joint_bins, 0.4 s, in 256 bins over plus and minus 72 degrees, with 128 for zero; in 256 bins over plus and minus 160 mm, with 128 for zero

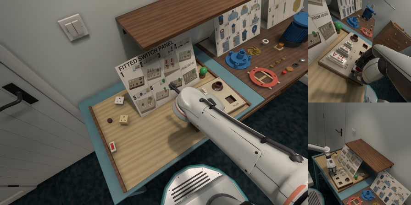R joints 2 -10 130 -61 73 89, 448 -137 80, 6 3 -100, 0 -100 -3, 18, tips 22 48 176, 34 87 177, 9 86 177, -14 61 79, -31 59 72. Torso joints 370. Base. Camera 262 146 701, 49 -17 -85, -46 -89 -9

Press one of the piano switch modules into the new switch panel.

122 133 126 120 136 132 6 128 128 128 128 128 128 128 128 128 128 128 128 128 128 128 128 128 128 128
